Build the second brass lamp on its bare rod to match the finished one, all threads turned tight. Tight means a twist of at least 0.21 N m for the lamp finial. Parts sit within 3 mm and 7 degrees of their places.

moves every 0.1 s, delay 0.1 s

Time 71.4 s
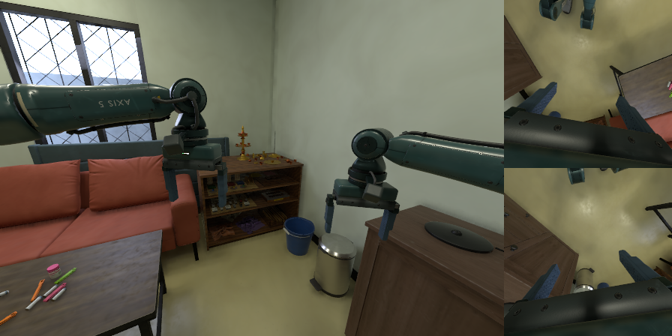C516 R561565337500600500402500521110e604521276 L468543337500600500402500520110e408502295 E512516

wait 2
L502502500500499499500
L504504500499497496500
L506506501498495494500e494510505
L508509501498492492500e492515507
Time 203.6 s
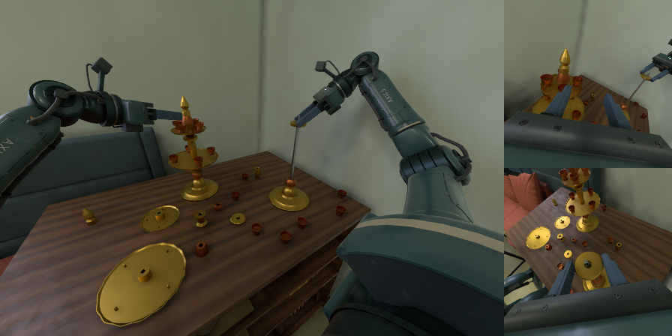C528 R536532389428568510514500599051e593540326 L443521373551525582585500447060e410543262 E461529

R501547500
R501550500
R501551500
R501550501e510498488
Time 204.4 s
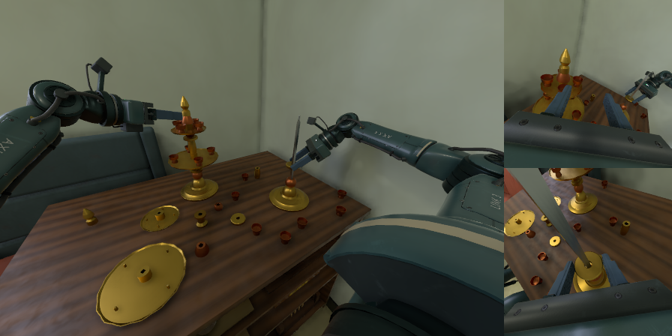C528 R535571389427568510514500599051e604539314 L443521373551525582585500447060e410543262 E461529

R501520501
R501513501
R501509501
R501505501
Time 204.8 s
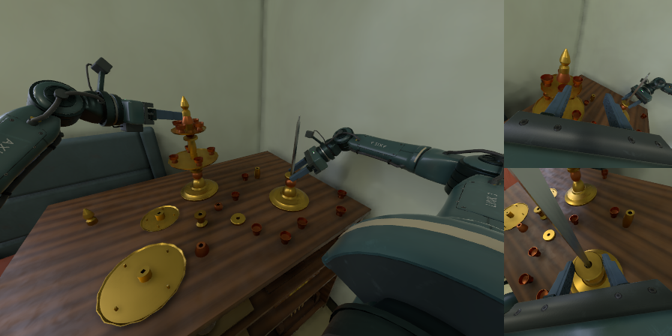C528 R536581389427568509514501599051e604539314 L443521373551525582585500447060e410543262 E461529

hold
hold
R501502501500500499512
R501501501
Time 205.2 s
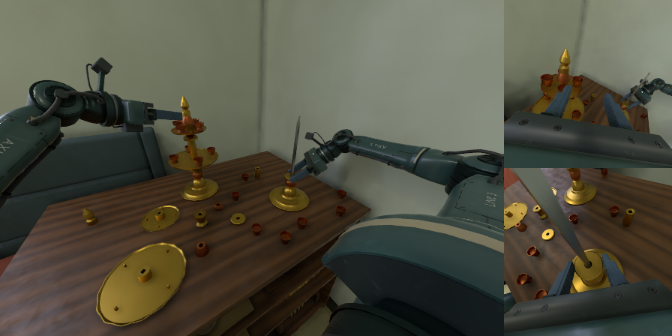C528 R536582389427568510514500599051e604539314 L443521373551524582585500447060e410543262 E461529

R503496500500500500500
R505487499
R511478497
R516475494
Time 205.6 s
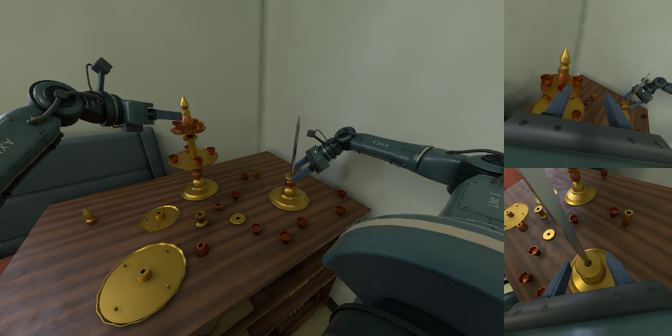C528 R537579389427568510514500599063e605539313 L443521373551525582585500447060e410543262 E461529

R520484478
R521496461500500500491
R513506451e520487456
R498510451e516490458
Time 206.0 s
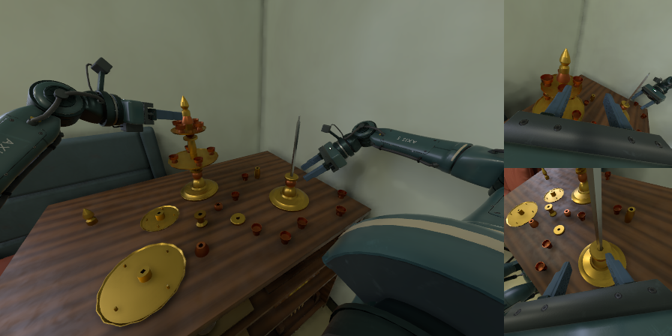C528 R546573377428568511514500599058e610535303 L443521373551525582585500447060e410543262 E461529

R475509464e507494479
R456506478e499498502
R446505488
R443504491
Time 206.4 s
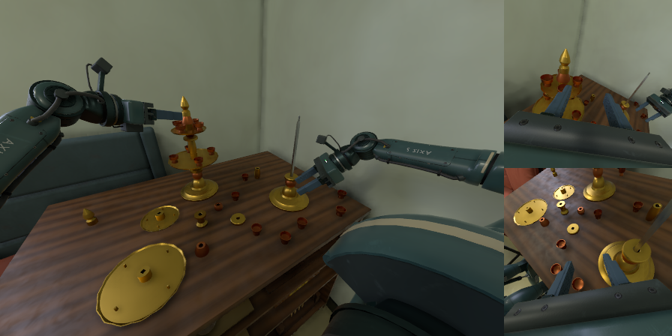C528 R533577364428568510514500599054e614532294 L443521373551525582585500447060e410543262 E461529

R443503492
R443503493
R444503493
R443503492
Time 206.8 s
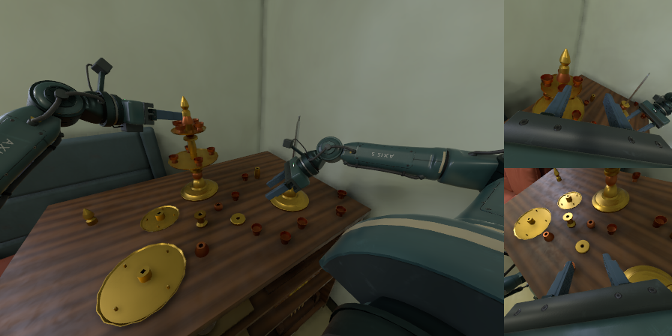C528 R509579360428568510514500599054e609534306 L443521373551525582585500447060e410543262 E461529

R444503492
R444503492500501500500
R444503492
R444503493
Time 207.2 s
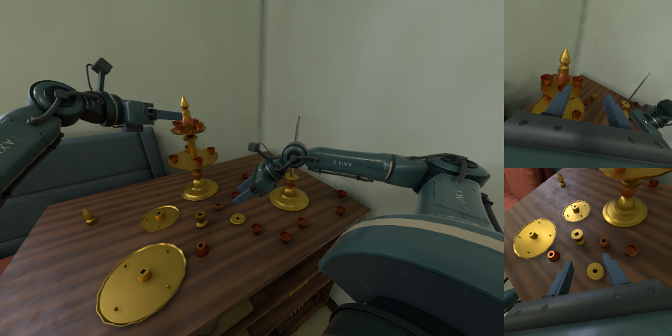C528 R485580356428568510514500599054e597544323 L443521373551525582585500447060e410543262 E461529

R448505494e457523530
R454508494e460516524
R467514496
R479518499
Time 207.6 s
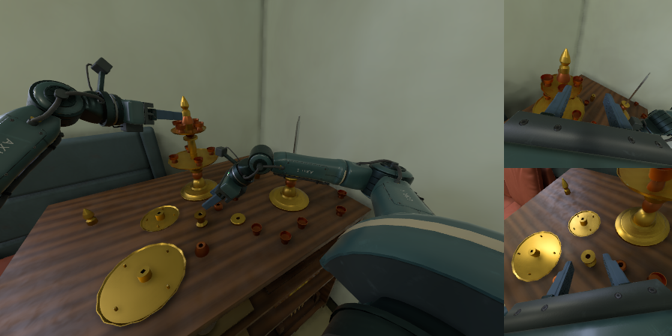C528 R464582354428568510514500599054e579554336 L443521373551525582585500447060e410543262 E461529

R489516500500500500500
R495511500
R498505500
hold
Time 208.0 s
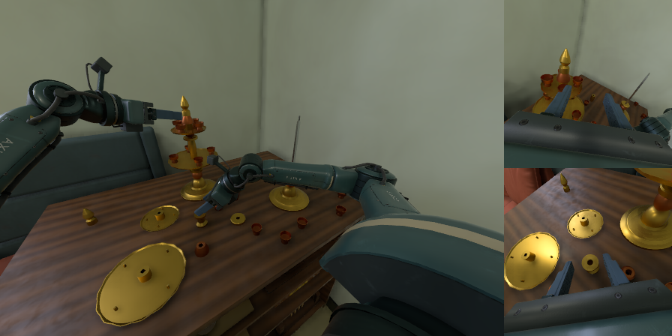C528 R459588354428568510514500599054e573557338 L443521373551525582585500447060e410543262 E461529

hold
hold
R498503500
R495507501
R491513502
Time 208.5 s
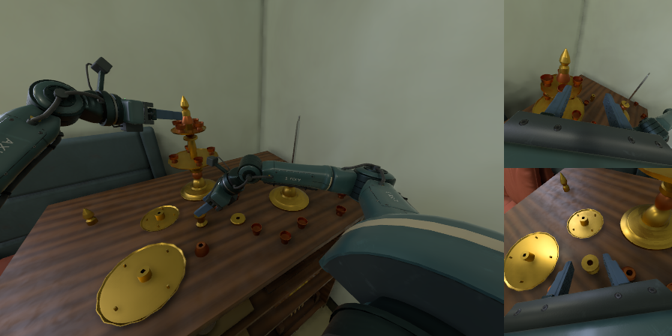C528 R458589354428568510514500599054e573558338 L443521373551525582585500447060e410543262 E461529

R490517502
R493518501
R497516500
R500512500
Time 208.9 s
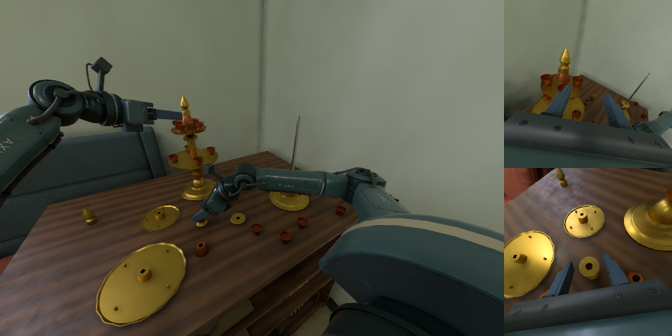C528 R455596354428568510514500599054e570561339 L443521373551525582585500447060e410543262 E461529

R500507500
R500503500
hold
hold
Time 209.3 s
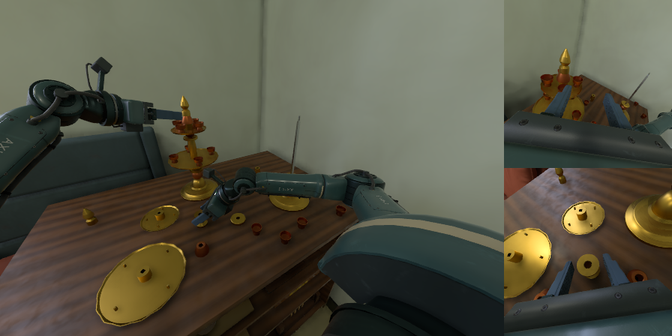C528 R455599354428568510514500599054e570562338 L443521373551525582585500447060e410543262 E461529

R500500500500500500460
R500500500500500500460
R500500500500500500460
R500500500500500500460
R500500500500500500463
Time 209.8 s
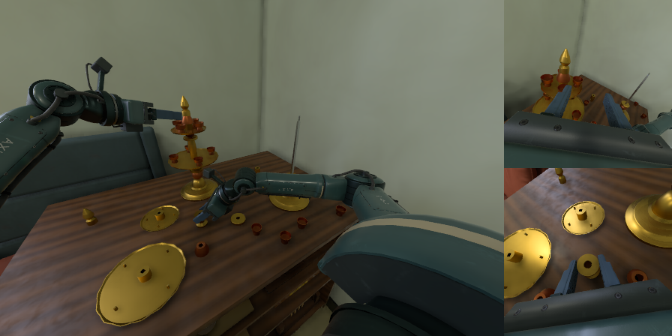C528 R455599354428568510514500599037e570562338 L443521373551525582585500447060e410543262 E461529

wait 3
R500495500
R501487500
R503473501
R507463503
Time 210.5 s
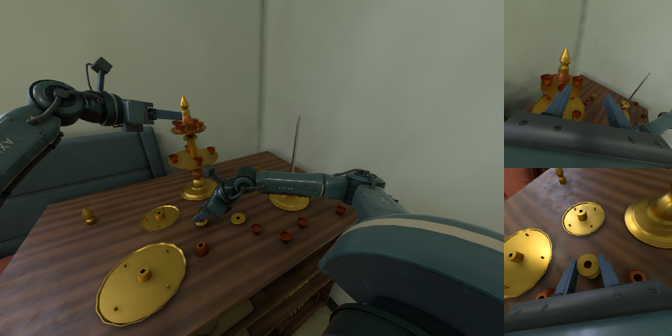C528 R455597354428569510514500599037e570561339 L443521373551525582585500447060e410543262 E461529

R516456507
R524454510
R528455512
R529456513
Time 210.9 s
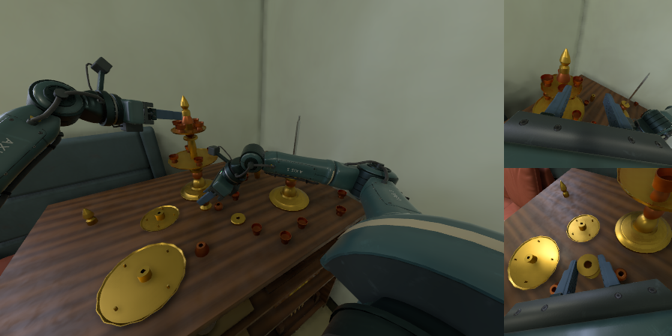C528 R462580357428568510514500599037e575555338 L443521373551525582585500447060e410543262 E461529

R530455513
R531455513
R531455513
R530456513
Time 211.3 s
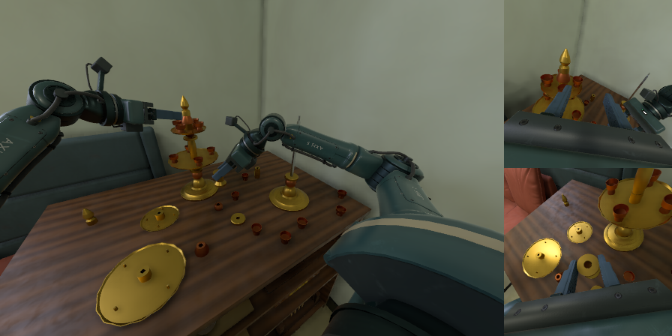C528 R475561362428568510514500599037e582548335 L443521373551525582585500447060e410543262 E461529

R530456513
R530455514
R530455513e500488500 Le499500500
R531455513
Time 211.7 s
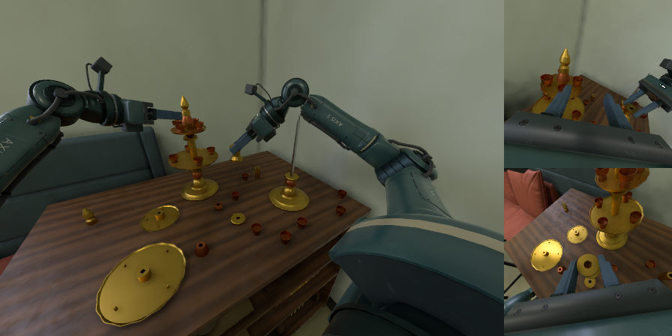C528 R488542368428569510514500599037e584544333 L443521373551525582585500447060e410543262 E461529

R533459514500501500500
R535462516500502500500
R538466518500504500500
R542468519500505500500
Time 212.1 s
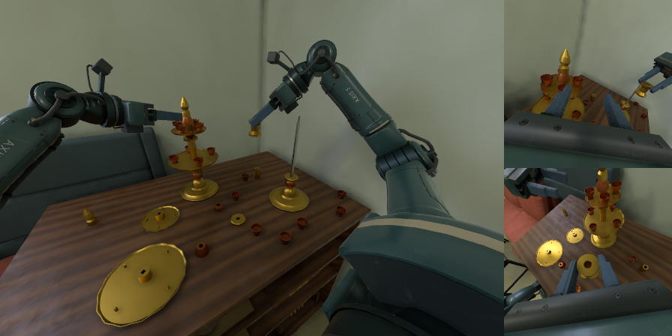C528 R502525374428569511515500599037e583540334 L443521373551525582585500447060e410544262 E461529

R545473520500506500500
R545477520500507500500
R542482520500507500500
R538485518500506500500
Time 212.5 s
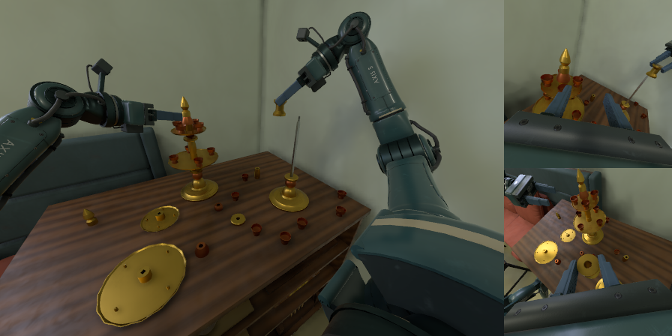C528 R521513382429568516523500597037e582536334 L443521373551525582585500447060e410544262 E461529

R531491515501505500500
R523498511501505500500
R513504507
R505506503
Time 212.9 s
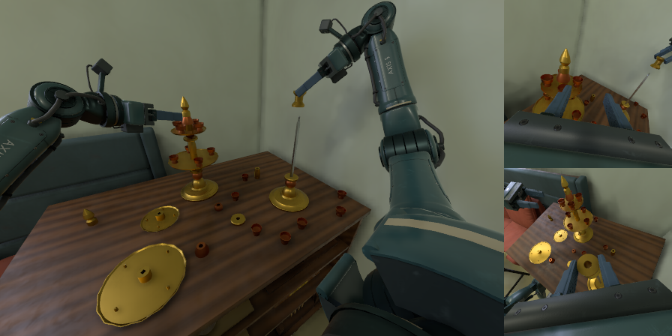C528 R534509388430568522530500595037e583533334 L443521373551525582585500447060e410544262 E461529

R500505501
hold
hold
hold
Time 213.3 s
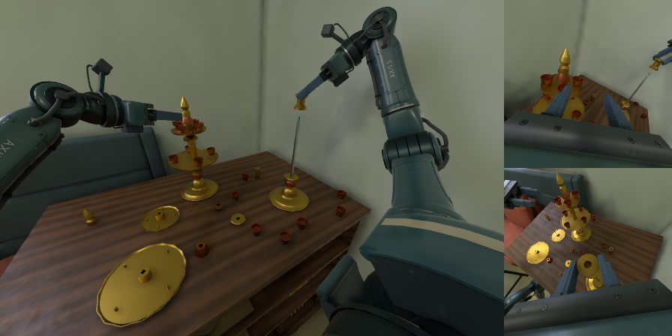C528 R535511389430568523531500595037e584534333 L443521373551525582585500447060e410543262 E461529

R500504500
R500509500
R501513500
R501514500
R500514499
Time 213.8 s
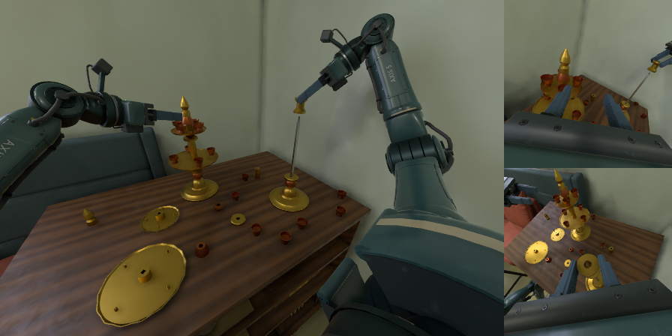C528 R535515389430568523531500595037e586536331 L443521373551525582585500447060e410543262 E461529

R500514499
R500514500
R501515500
R501518500
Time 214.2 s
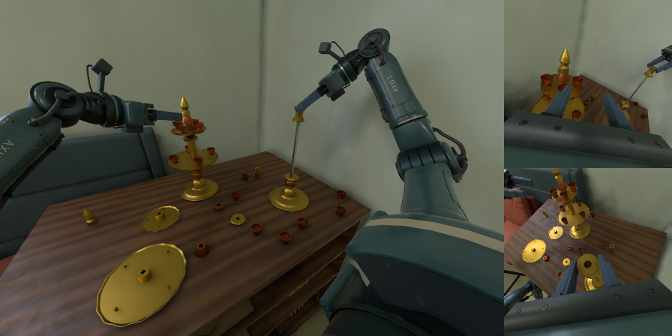C528 R535521389430568523531500595037e591539328 L443521373551525582585500447060e410543262 E461529

R500523499
R501533499
R501542500e521501477
R501549500e520500477
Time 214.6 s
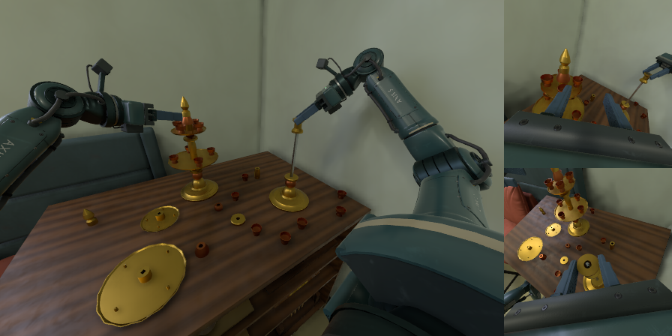C528 R535532389430568523531500595037e598540322 L443521373551525582585500447060e410544262 E461529

R501550500e517498479
R501549500e513498483
R501547500
R501542500
